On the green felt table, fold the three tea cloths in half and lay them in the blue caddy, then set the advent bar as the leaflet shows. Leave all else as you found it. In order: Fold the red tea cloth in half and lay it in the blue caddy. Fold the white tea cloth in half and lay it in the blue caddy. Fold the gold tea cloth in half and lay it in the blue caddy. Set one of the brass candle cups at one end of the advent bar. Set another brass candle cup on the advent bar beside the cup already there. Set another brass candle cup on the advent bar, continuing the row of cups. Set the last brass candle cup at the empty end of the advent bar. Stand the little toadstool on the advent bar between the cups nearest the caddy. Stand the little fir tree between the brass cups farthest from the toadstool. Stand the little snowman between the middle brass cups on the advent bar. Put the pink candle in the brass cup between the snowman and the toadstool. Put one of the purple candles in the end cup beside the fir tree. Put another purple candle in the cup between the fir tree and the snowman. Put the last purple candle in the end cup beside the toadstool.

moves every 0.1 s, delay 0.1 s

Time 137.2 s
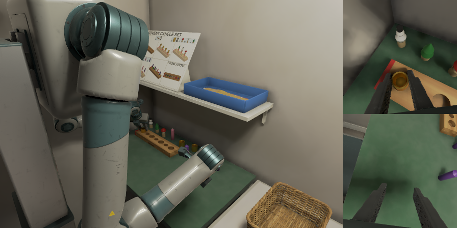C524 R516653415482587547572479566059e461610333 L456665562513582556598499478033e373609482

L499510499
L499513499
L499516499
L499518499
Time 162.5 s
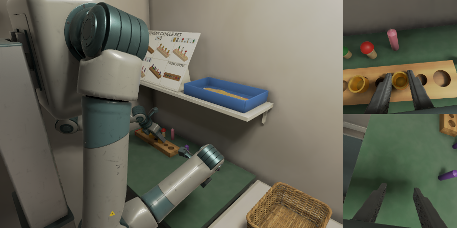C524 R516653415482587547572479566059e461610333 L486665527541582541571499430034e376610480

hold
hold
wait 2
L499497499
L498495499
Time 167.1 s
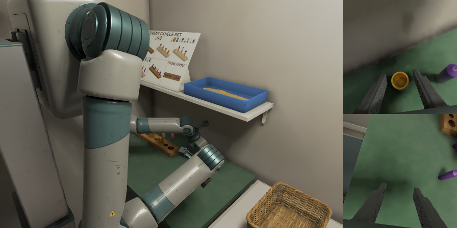C524 R516653414482586547572479566059e461610333 L553669492551582524542501409058e434604472

L499499500500500500460
L499499499500500500490
L499499500500500500490
L499499500500500500490
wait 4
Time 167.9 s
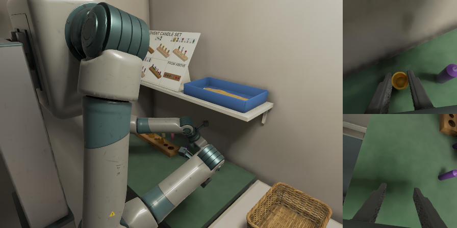C524 R516653414482586547572479566059e461610333 L553669492552582524542501409033e433604472

L498496500
L497491501
L495483503500500499500
L493478506499499499500
L488477511499498499500
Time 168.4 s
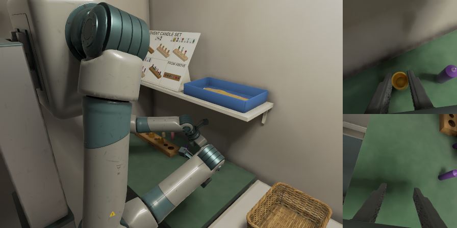C524 R517653414482586547572479566059e461610333 L552666492552582525542501409033e433605472

L483479517
L475483525500497500500
L468487532500496500500
L463490537500495500500e470505520
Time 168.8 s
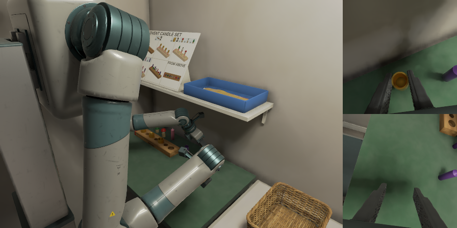C524 R516653414482586547572479566059e461610333 L547660498551582525544500410033e428606475

L461492539500494500500e468504521
L460494538500494500500
L459495534500494500500
L455496527501493500500
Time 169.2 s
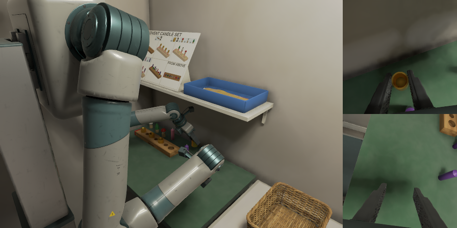C524 R516653414482587547572479566059e461610333 L534657511550582528550499413033e418607482

L451497519501493500500
L449498507501493500500
L450499499500494500500
L453500489500495500500
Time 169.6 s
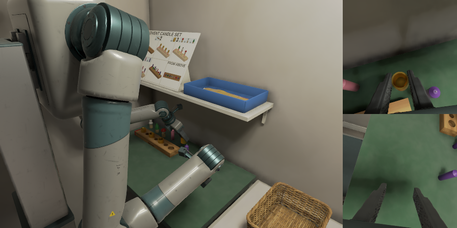C524 R516653414482586547572479566059e461610333 L519657517548582532557500418033e405609484

L457501483500496500500
L465503482500497500500
L474505484
L484507489500499500500e485501493
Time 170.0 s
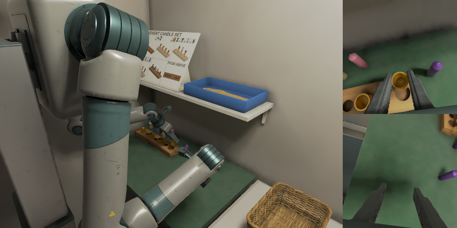C524 R516653414482587547572479566059e461610333 L505657513546582534560500420033e391612479

L491508493e491500496
Le496500499
hold
L499501499
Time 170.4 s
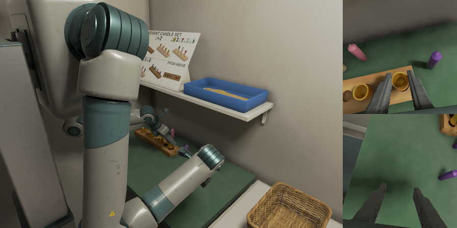C524 R516653414482587547572479566059e461610333 L502660511546582535561500420033e387612477

hold
hold
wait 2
L500500500
L500501500
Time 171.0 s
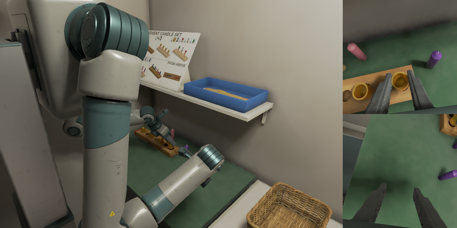C524 R516653414482587547572479566059e461610333 L502660510546582534561500420033e387612477

L500503500
L500504500
L499505499
L499505499
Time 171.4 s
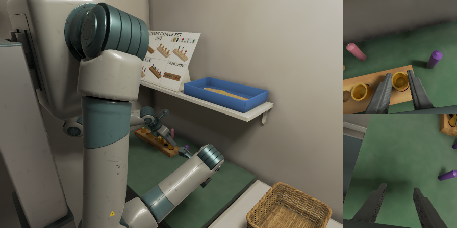C524 R516653414482587547572479566059e461610333 L502661511546582534561500420033e387612476

L499505499
L499505500
L499505500
L499505500
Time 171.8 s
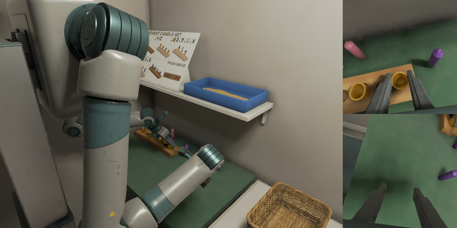C524 R516653414482587547572479566059e461610333 L502663511546582534561500420033e387612476

L499505499
L499505499
hold
L499499500
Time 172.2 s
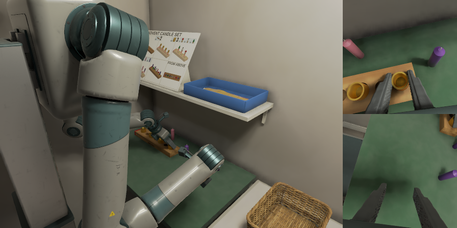C524 R516653414482587547572479566059e461610333 L502665511546582535561500420033e387612476

hold
hold
hold
hold
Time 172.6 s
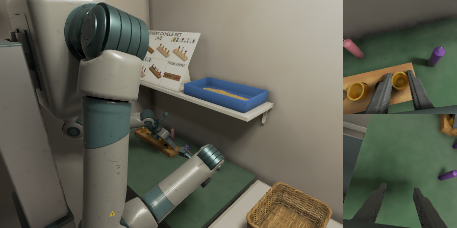C524 R516653415482587547572479566059e461610333 L502665511546582534561500420033e387612476

hold
L500499499500500500525
hold
hold
hold
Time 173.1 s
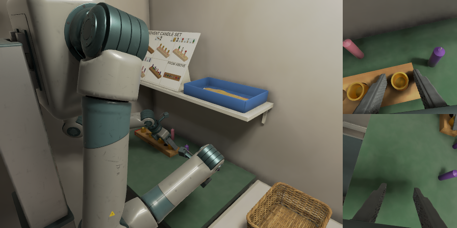C524 R516653414482587547572479566059e461610333 L502665511546582534561500420058e387612476

hold
L498496499
L497492498
L496485497
L496479496
L496477497
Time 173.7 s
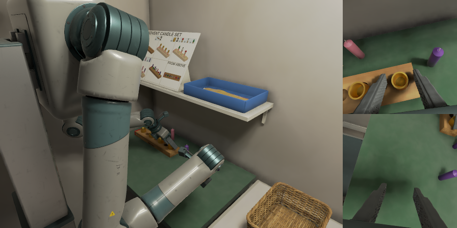C524 R516653414482587547572479566059e461610333 L502663510546582534561500420058e387612476

L494479500500499500500
L491484509500498500500
L486488519500496500500
L479492531500495501500
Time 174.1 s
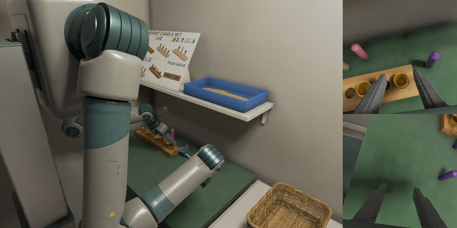C524 R516653414482587547572479566059e461610333 L500656510546582535561500421058e386612476

L474494540500493501500
L472496546500493501500
L472497548500493501500
L475498546499493501500e488491524
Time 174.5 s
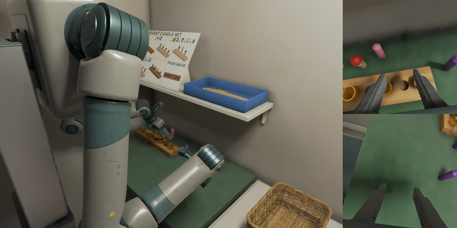C524 R516653414482587547572479566059e461610333 L493654522542582538566500425058e382610481

L478499546498494502500
L482501546497495503500
L486503545496496503500
L492505541497496503500
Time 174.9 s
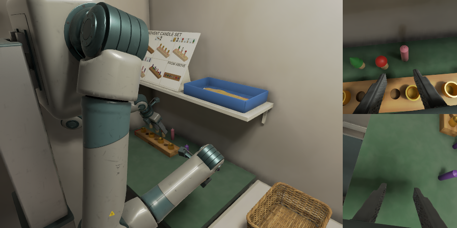C524 R516653415482587547572479566059e461610333 L486654538538584539571500430058e379607489

L499507535498497502500
L506513527
L509518521
L510522515
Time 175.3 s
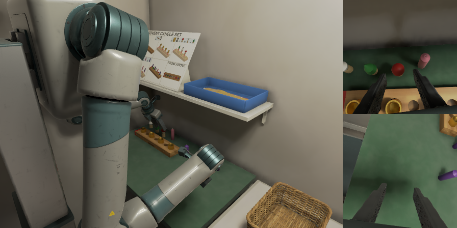C524 R516653415482587547572479566059e461610333 L485657551534586537574500433058e383605496

L509521511500500500500
L507517508
L505511505
hold
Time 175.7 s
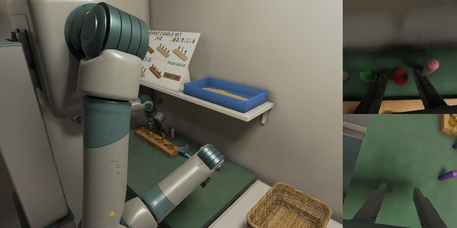C524 R516653415482587547572479566059e461610333 L489664555534586537574500433058e387605497

hold
hold
L500499499500500500460
L500499499500500500460
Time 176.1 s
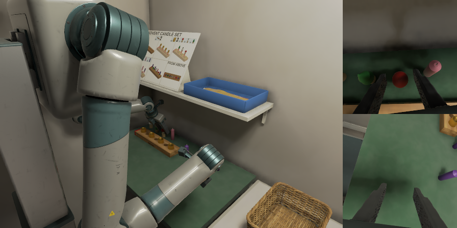C524 R516653415482587547572479566059e461610333 L489666556534586537574500433058e388605497

L500499499500500500460
L499499499500500500467
hold
L499499500
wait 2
L499497499
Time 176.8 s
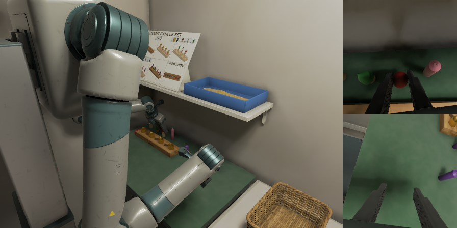C524 R516653415482587547572479566059e461610333 L489666556534587537574500433031e388605497

L499493499500499500500
L499487497500497500500
L498482496500494500500
L497481494500492500500
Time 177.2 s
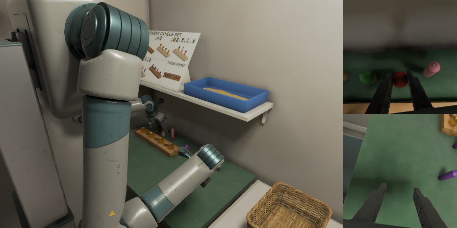C524 R516653415482587547572479566059e461610333 L489663556533587538575500434031e388605497

L497482493500490500500
L496486490500487500500
L495490487500485500500
L493492485500483500500
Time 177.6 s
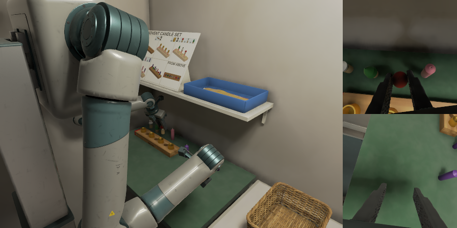C524 R516653415482587547572479566059e461610333 L488658553528587541583500444031e390606494

L493494483501482500500
L494495482501481501500
L496497482500480501500
L500497484500480500500
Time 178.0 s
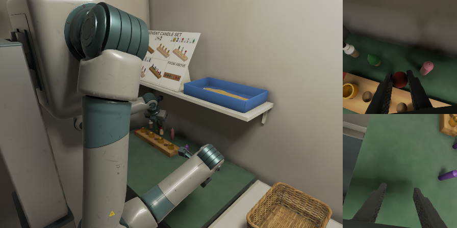C524 R516653414482587547572479566059e461610333 L486657548519586546592500462031e394609486

L503498486500480500500e527504481
L506498486500481500500
L507499486500481500500
L509499485500481500500
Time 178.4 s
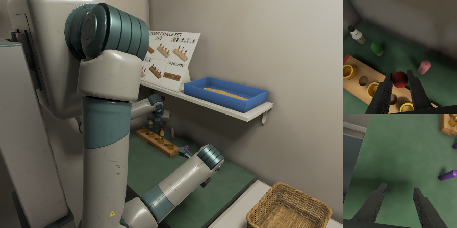C524 R516653414482587547572479566059e461610333 L487656543508587549599500484031e403611478

L511499484501481500500
L512499483501481500500
L513499482500481500500
L513499482500481500500
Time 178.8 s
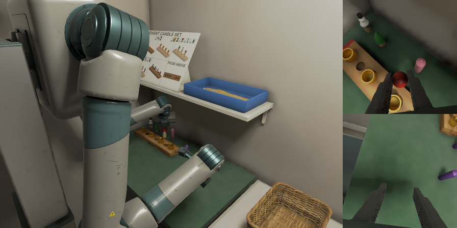C524 R516653414482587547572479566059e461610333 L491656538497586550600500506031e414611472

L513498480500481500500
L510499476500480500500
L507499472500480500500e527492488
L502499470500482500500e516495494
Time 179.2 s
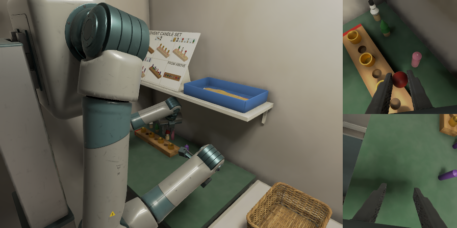C524 R516653414482587547572479566059e461610333 L495656531486587548596500528031e425609465

L497499470500486500500e505498499
L493500475e498501497
L491501480499496500500e494503495
L491502486
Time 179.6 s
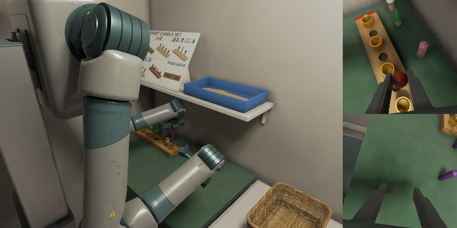C524 R516653414482587547572479566059e461610333 L494656522479586546591500542031e429608463

L493502491
L496501495
hold
hold
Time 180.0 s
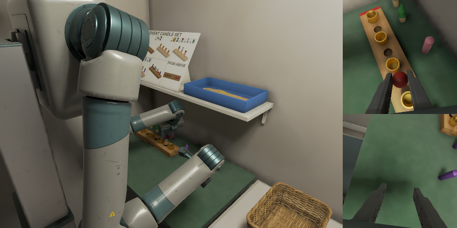C524 R516653414482586547572479566059e461610333 L492657519479587545590500543031e427609461

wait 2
L498500501
L498501501
L498503501
L498504500
L498505500
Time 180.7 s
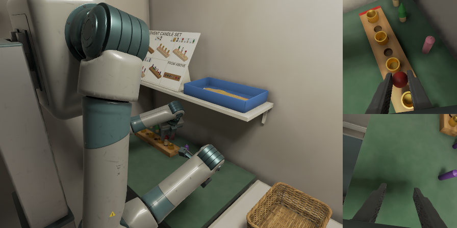C524 R516653414482587547572479566059e461610333 L492658519479587545590500543031e426609461

L499505500
L499505500
L499506500
L499506500
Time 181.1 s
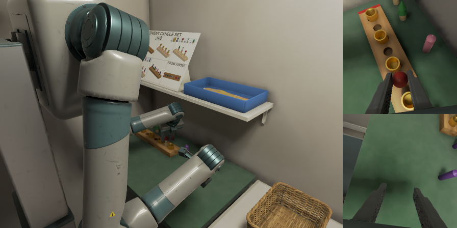C524 R516653414482587547572479566059e461610333 L492659519478587545590500543031e426609461

L499506500
L499505500
L499505499
hold
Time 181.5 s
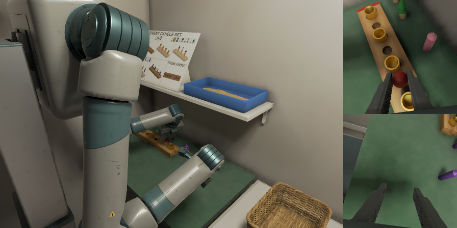C524 R516653414482587547572479566059e461610333 L492662519478587545590500543031e426609461

L499499500
hold
L499499500
hold
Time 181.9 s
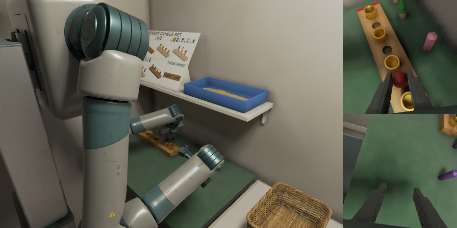C524 R516653414482587547572479566059e461610333 L492662519479587545590500543031e426609461

hold
hold
L499499500501500500514
hold
hold
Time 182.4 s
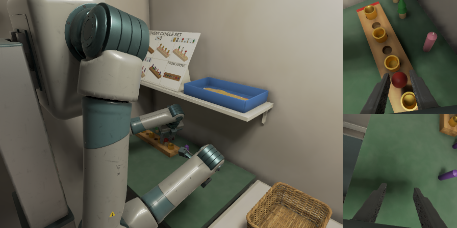C524 R516653414482587547572479566059e461610333 L492662519478586545590500543046e426609461

hold
L499499499
L499497498
L500494497501499500500
L501489496503499501500e502499503
L502484494505499502500e503498504
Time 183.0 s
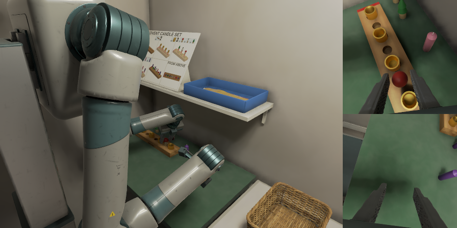C524 R516653414482587547572479566059e461610333 L492661519478586546590500543045e426609460

L502479495507500503500
L501476496508501504506
L498474500510504505500
L496474504512508505504e494503497
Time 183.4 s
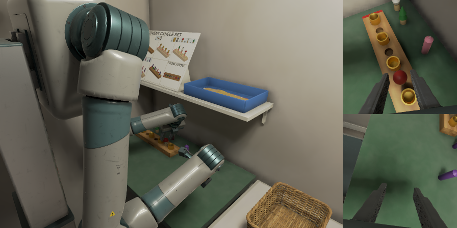C524 R516653414482587547572479566059e461610333 L493655517476582552590499543052e427608461

L494477508512512505500e486506493
L492482511510514504500e480507490
L488490517506516502500e472508499
L485496524503516501500
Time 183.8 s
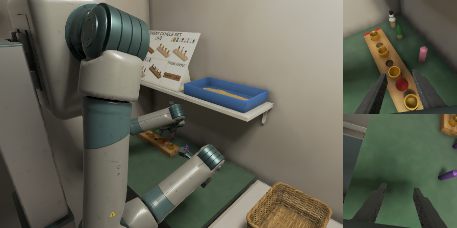C524 R516653414482586547572479566059e461610333 L492648519479574564595499532056e423610459

L480500533500517500500
L477502540499518499500
L475503546498519499500
L474504549498518499500e448500540
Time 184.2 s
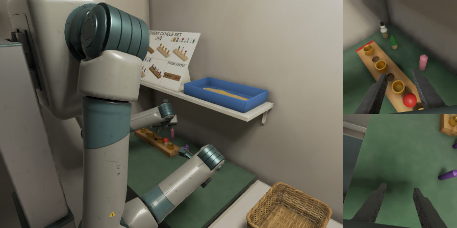C524 R516653414482586547572479566059e461610333 L486647529491572568599500513056e410612465

L476505548497517500500e452496542
L478506548497516501500
L482507547495515501500
L485509547493514501500
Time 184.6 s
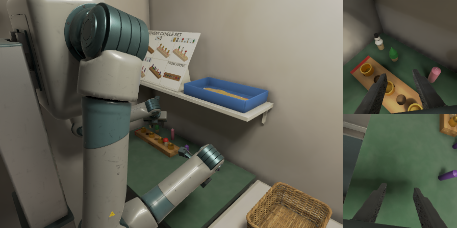C524 R516653414482587547572479566059e461610333 L479649545505575567600500493056e395612478

L490512546491513501500
L493516544490512501500
L496520538491510501500
L499522531492508501500
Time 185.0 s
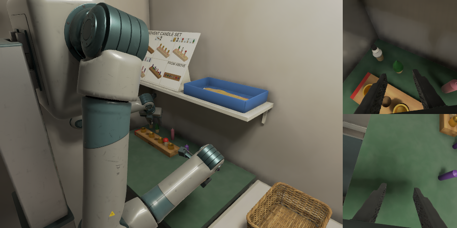C524 R516653415482587547572479566059e461610333 L475653560513580558598500478056e388608491

L501525523494506501500
L502526517495504501500e507492517
L502525511496503501500
L503522508
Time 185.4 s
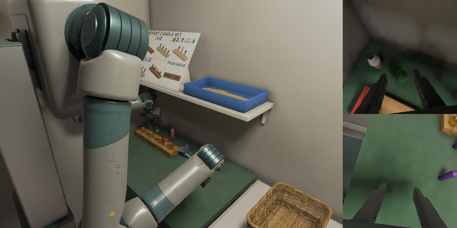C524 R516653415482587547572479566059e461610333 L476662570516585550595500470056e388604499

L502517504
L502511502
L501505501
L500501500500500500500
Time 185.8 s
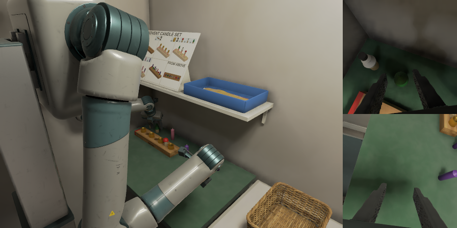C524 R516653415482587547572479566059e461610333 L477669572516586548595500469056e391603501

hold
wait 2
L500499499500500500460
L500499499500500500460
L500499499500500500460
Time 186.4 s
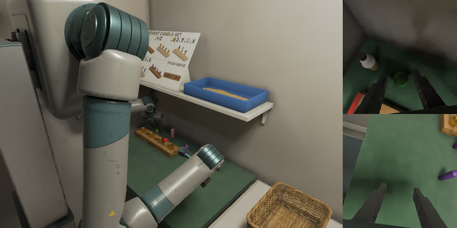C524 R516653415482587547572479566059e461610333 L477669572516586548595500469056e391603501

L499499500500500500469
hold
hold
hold
L500499499
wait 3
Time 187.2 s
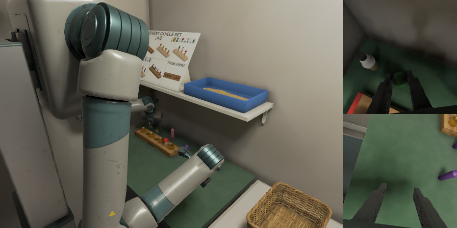C524 R516653415482587547572479566059e461610333 L477669572516586548595500469030e391603501

hold
L500499499
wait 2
L500496499500499500500
L500492499500498500500
L499485498500495500500
L499480498499491500500
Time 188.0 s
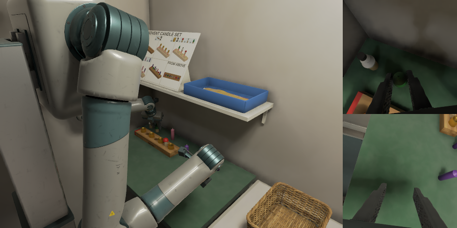C524 R516653415482587547572479566059e461610333 L477668572515586548595500470030e391603500

L498479496499487500500
L497481494500485501500
L495486491500483501500
L494489490500482501500
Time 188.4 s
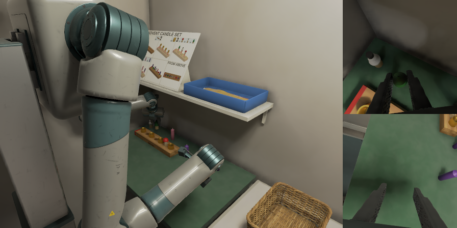C524 R516653415482587547572479566059e461610333 L477662571508587549599500484030e395604499

L493492487500481500500
L492493485500481500500
L490495484500481500500
L488496483501481500500
